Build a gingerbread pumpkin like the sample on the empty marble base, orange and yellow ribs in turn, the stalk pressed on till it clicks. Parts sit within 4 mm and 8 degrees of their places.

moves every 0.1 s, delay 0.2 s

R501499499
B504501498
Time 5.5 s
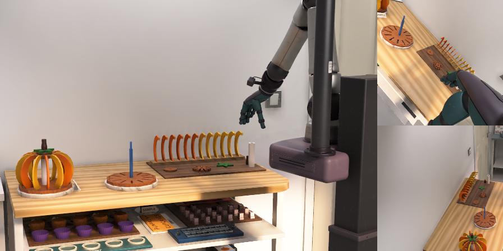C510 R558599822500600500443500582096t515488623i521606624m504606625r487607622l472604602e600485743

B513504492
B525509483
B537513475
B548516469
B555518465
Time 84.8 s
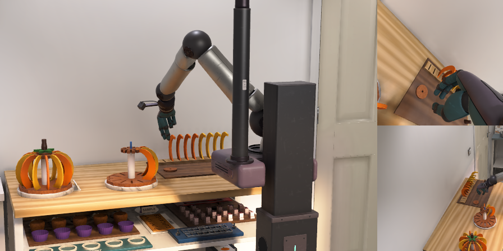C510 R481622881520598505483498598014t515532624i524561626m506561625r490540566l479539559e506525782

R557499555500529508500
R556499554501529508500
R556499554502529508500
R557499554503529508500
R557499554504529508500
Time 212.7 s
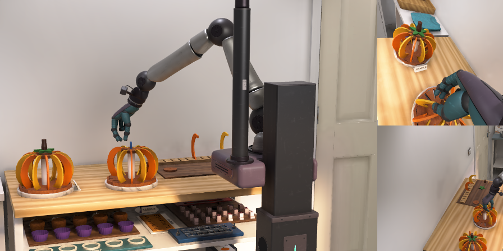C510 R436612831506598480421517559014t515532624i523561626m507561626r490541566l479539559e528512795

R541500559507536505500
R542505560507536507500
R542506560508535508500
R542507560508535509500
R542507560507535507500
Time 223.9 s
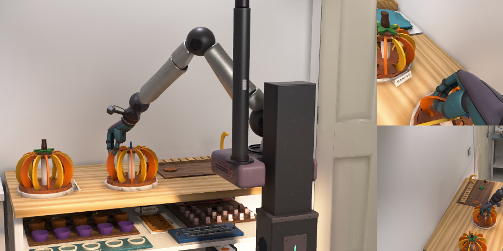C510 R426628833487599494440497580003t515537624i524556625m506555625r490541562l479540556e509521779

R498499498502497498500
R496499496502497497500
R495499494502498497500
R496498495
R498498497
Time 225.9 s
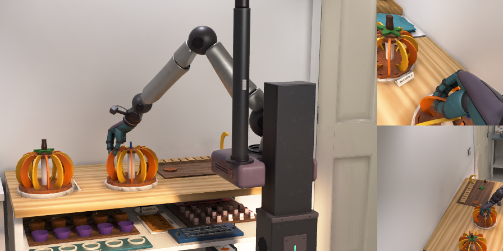C510 R427629833484598492437496578003t515537624i523556625m506555625r490541562l479540556e511520783

hold
hold
hold
R502501500500501501500
R503503501499502502500
R504505502
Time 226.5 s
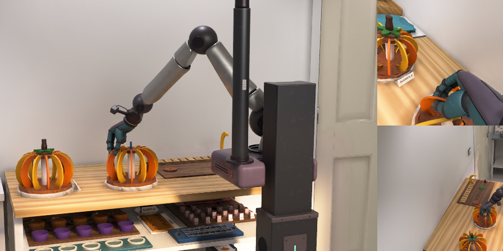C510 R426629833483598491437496578003t515537624i523556625m506555625r490541562l479540556e511520784

R503504502498501501500t500503499m500499499
R503503501t500501500i500499500m500499500
Rt500499500i500501500m500501500
Rt500497500i500503500m500503500
hold
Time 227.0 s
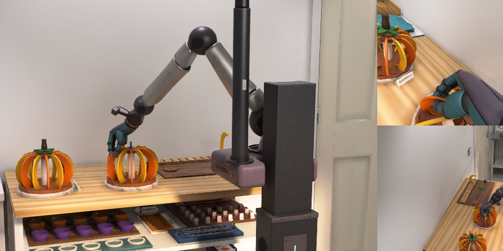C510 R427630834481598489438497579004t515536625i524556625m506556626r490541562l479540556e511521785

Rm500503500
Rr500500502l500500502
hold
Rr500500502
Rr500500502l500500501
Rr500500502
Ri500501500l500499501
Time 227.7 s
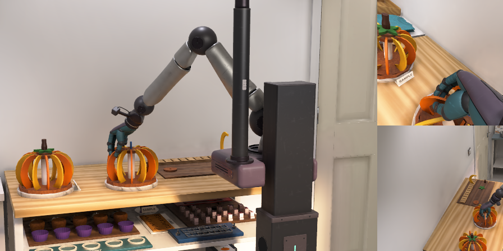C510 R427631833482598489438497579010t515534624i524559625m506559625r490540565l478540558e511521785

hold
R501493499
R501482499l501500501
R502469501499502497500t500498500i500502500m500502500
R503458503496505491500
R509459510494509486500
R518468519494513485500
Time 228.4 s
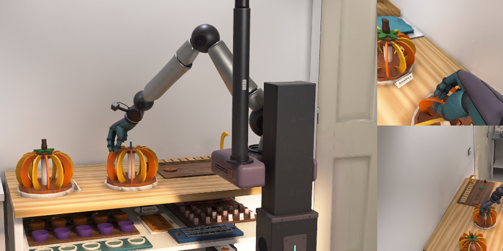C510 R427623834484598488440500580013t515533624i524561625m506561625r490541566l479539560e515518785

R529480529497516491500
R540489538502519500500
R548493545505522507500
R554496551507524509500
R558498555506525508500
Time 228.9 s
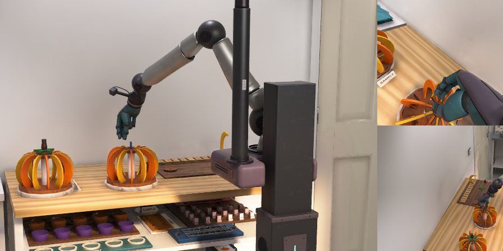C510 R437615844492599487457508590014t515532624i524561625m506561625r490541566l479539560e518515786

R559499557505526507500
R559499558504526505500
R559499558503526503500
R559499558501526501500
R559498558500526500500
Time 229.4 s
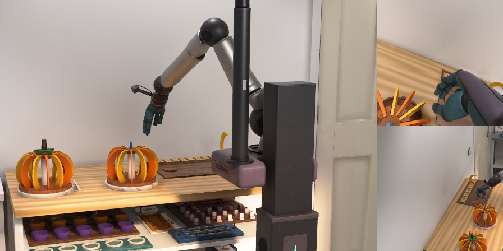C510 R461614870479598501494498600014t515532624i524561625m506561625r490541566l479539560e520514784

R558498559500526499500
R558499558500526499500
R558499558500525500500
R558499558500525500500
R559499559500525500500
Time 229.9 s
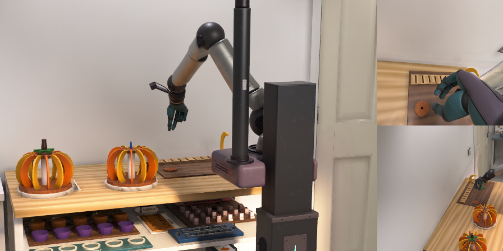C510 R484614894481598508530499595014t515532624i524561625m506561625r490541566l479539560e517518793

R558499559500526500500
R558499558500526500500
R558499558500525500500
R558499558500525500500
R558499558500525500500
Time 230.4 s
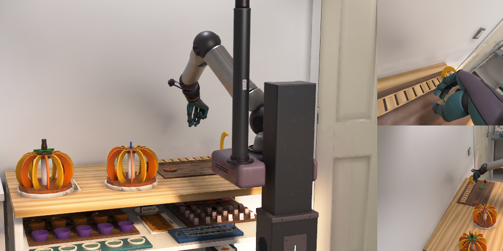C510 R505614916484598513559499581014t515532624i524561625m506561625r490541566l479539560e515525805

R558499559500526500500
R558500558499526500500
R554506555499526500500
R548514547500525500500
R535522534500521500500
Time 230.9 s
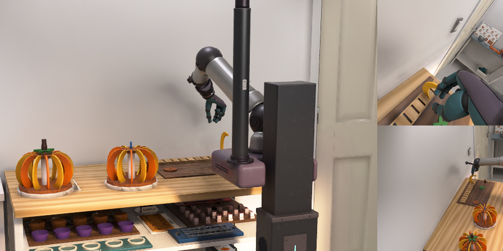C510 R531614943491598517586500551014t515532624i524561625m506561625r490541566l479539560e520544831

R520526519501515500500
R509523507
R503515501
hold
hold
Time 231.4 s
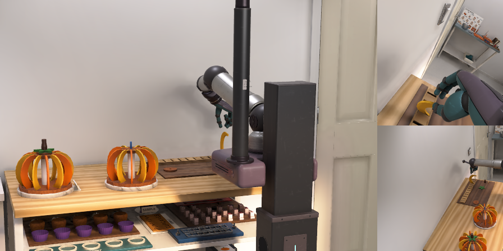C510 R539623952494598518594500533014t515532624i524561625m506561625r490541566l479539560e525558843

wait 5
R500500499
hold
hold
hold
hold
R501507498
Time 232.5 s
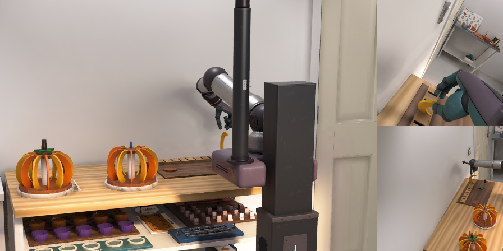C510 R539624952494598519595499533014t515532624i524561625m506561625r490541566l479539560e525559843

R502516498499501501500
R502523498
R502523499
R501516499500500500500
hold
hold
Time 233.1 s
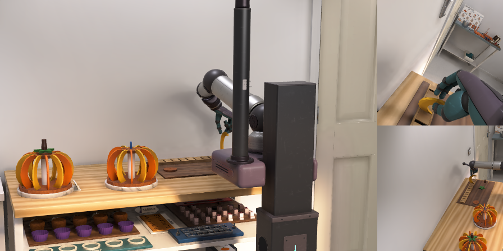C510 R539631952494598518595500532014t515532624i524561625m506561625r490541566l479539560e525563844

Rt500505500i500495500m500495500
hold
Rt500505500i500495500m500495500
Rt500505500i500495500m500495500
Ri500495500m500495500
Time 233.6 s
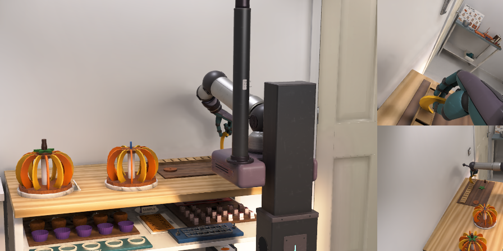C510 R539632952494598518595500532008t515536624i524558625m506558626r490541566l479539560e525563844

Rt500501499i500499499m500499499
Rt501504498i499499499m500499498r500500499l500500499
Rt501505498r500500497l500500498
Rt501506499i500498500m500497500l500500497
Rm500497499r500500497
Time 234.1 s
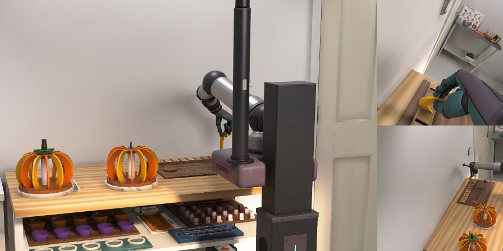C510 R539632952494598518595500532004t515537624i524555625m507556625r490541565l479539559e525563844

hold
hold
R500490498
R498480496500499500500
R491473490500498500500
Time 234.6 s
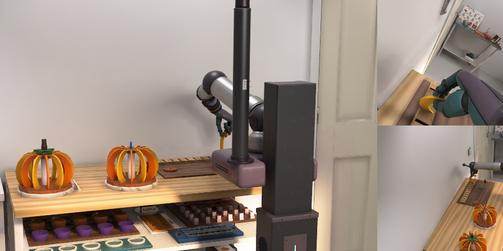C510 R539632952494598518595500532003t515538625i524555626m507555625r490540562l479539556e525563844

R482474482500495500500
R469476472499493500500
R458478463499490500500
R449478455499488499500
R444477450499486499500
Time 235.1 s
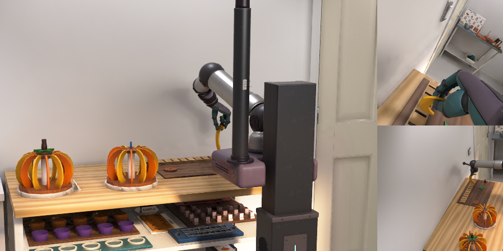C510 R530622944493598517592500539003t515538625i524555626m507555625r490540562l479539556e519552836

R441477448499486499500
R440477447499486500500i499497498m499497499r500501499l500501499
R440477447498486500500
R440477447498485499500
R440476447498485499500
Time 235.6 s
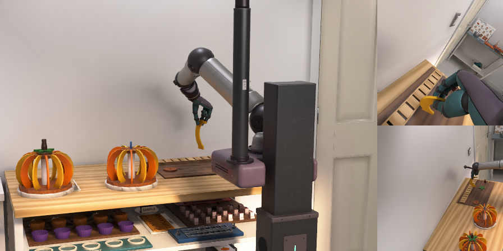C510 R506613924490599514583500556003t515538625i524555625m506555626r490541561l478540556e509538815

R439476447499485499500
R439476447499485499500
R440477447499485499500
R440477447498485499500
R440476448499486500500
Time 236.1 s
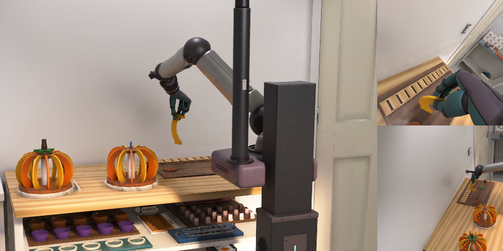C510 R483605904490599511571500571003t515538625i524555625m506555626r490541561l478540555e506530800

R440476448499486500500
R440476447499485499500
R439476447499485499500
R439476447499485499500
R439476447499485499500
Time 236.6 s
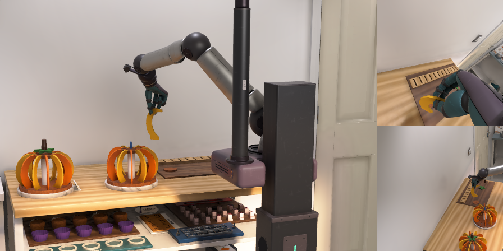C510 R456594881489599507553500585003t515538625i524555625m506555626r490541561l478540555e505526785

R440476447499485499500
R440476447499485499500
R440477447499485499500
R440484446499484499500
R443494447499482499500
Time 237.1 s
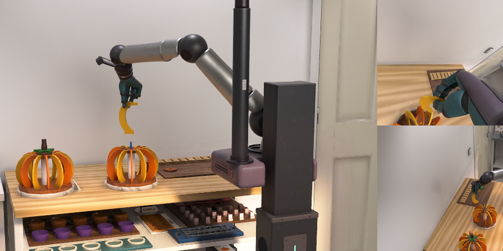C510 R431585860490599504534500594003t515538625i524555625m506555626r490541561l478540555e502528779

R457519454499480499500
R475544464500479499500
R495564478500480499500
R510573490500482499500
R517570497500485499500
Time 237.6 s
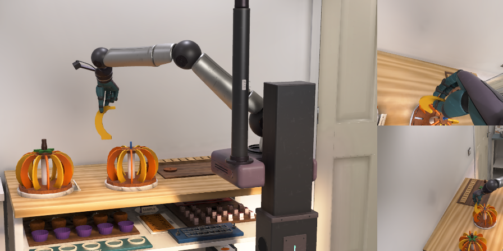C510 R414594843492600501508500600003t515538625i524555625m506555626r490541561l478540555e498532774

R518563500500488499500
R515549500500491500500
R511537500500494500500
R508528500500496500500
R506522500
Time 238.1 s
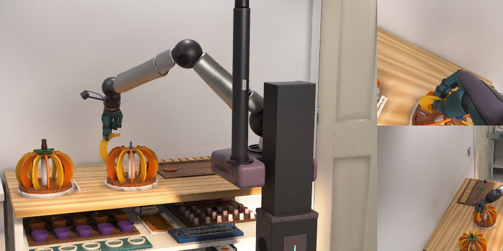C510 R419617842493600499492500600003t515538625i524555625m506555626r490541561l478540555e498531772

R504514500
hold
R502502499
hold
hold
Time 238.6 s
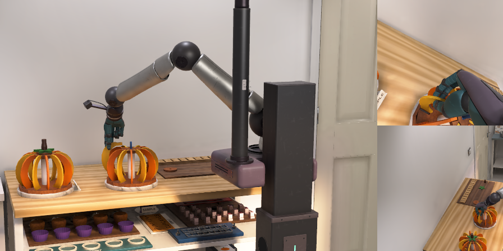C510 R421625842493600499489500599003t515538625i524555625m506555626r490541561l478540555e497533772

Rt500505498i499498500
R501500500499499499500
R502502501498499498500
R502503501497498498500
R502503501498499498500
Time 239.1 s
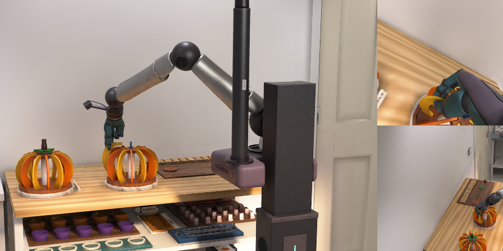C510 R421625842494600498489501599003t515538624i523556626m506555626r490541561l478540555e497533773

R501502500
R501501499
R501501499
R502501499
R502502499
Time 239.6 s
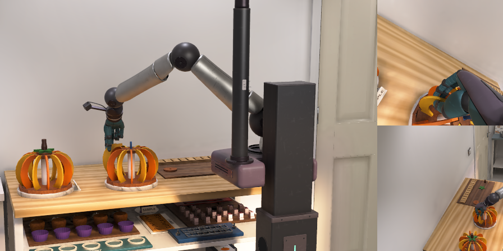C510 R421627842496600496488503599003t515538624i523556626m506555626r490541561l478540555e496534774

R502502499
R501502499
hold
hold
hold
hold
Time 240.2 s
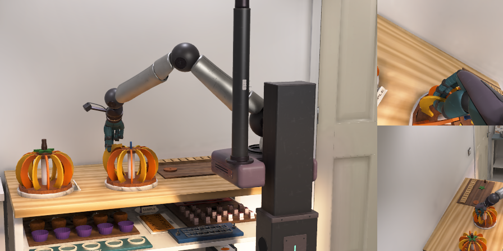C510 R421627842496600496488503599003t515538624i523556626m506555625r490541561l478540555e496534774

R502499500500498500500
R502496500499497501500
R503495500499497504500
R503494500499499506500
hold
R502496499500500504500
R502498499500500502500
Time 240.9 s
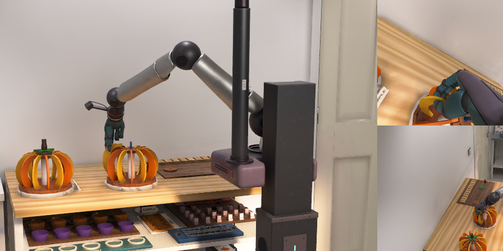C510 R421626843492600495485504599003t515538624i523556626m506555626r490541561l478540555e498532775

Rt499505499i500497499m500498499
hold
hold
hold
hold
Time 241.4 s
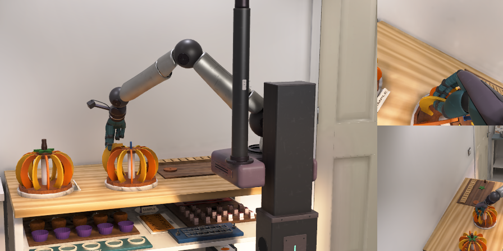C510 R421626843490599495485504599003t514538625i524555626m506555626r490541561l478540555e498531775

R502499500
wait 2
R501499499503504498500
R500500498505507497500
R500500498505507498500
R501501499
